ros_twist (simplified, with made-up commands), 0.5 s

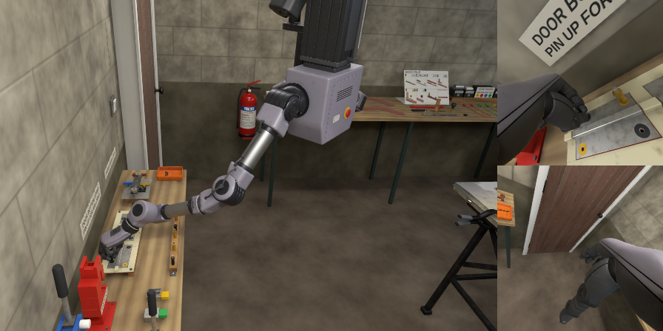R 455 -395 1216, 0 0 -100, 100 0 0, 96, tips 15 -12 123, 26 105 124, 5 106 125, -16 106 122, -40 102 103. L 395 724 902, 3 12 -99, -57 -81 -12, 0, tips 16 -39 124, 21 -53 124, 5 -56 125, -12 -43 55, -28 -40 50. Base. Camera -654 1324 1892, 53 -71 -46, -78 -62 5

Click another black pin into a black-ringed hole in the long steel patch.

right_twist: {linear: {x: 0.000, y: 0.000, z: 0.000}, angular: {x: 0.00, y: 0.00, z: 0.00}}
right_gripper: {position: 0.096}
right_thumb: {thumb_x: 0.000, thumb_y: 0.000, thumb_z: 0.000}
right_index: {index_x: 0.000, index_y: 0.000, index_z: 0.000}
right_middle: {middle_x: 0.000, middle_y: 0.000, middle_z: 0.000}
right_ring: {ring_x: 0.000, ring_y: 0.000, ring_z: 0.000}
right_little: {little_x: 0.000, little_y: 0.000, little_z: 0.000}
left_twist: {linear: {x: -0.002, y: -0.003, z: -0.009}, angular: {x: 0.00, y: 0.00, z: 0.00}}
left_gripper: {position: 0.000}
left_thumb: {thumb_x: 0.002, thumb_y: -0.003, thumb_z: -0.002}
left_index: {index_x: 0.000, index_y: 0.000, index_z: 0.000}
left_middle: {middle_x: 0.000, middle_y: -0.003, middle_z: 0.005}
left_ring: {ring_x: 0.000, ring_y: 0.000, ring_z: 0.000}
left_little: {little_x: 0.000, little_y: 0.000, little_z: 0.000}
cmd_vel: {linear: {x: 0.000, y: 0.000}, angular: {z: 0.000}}
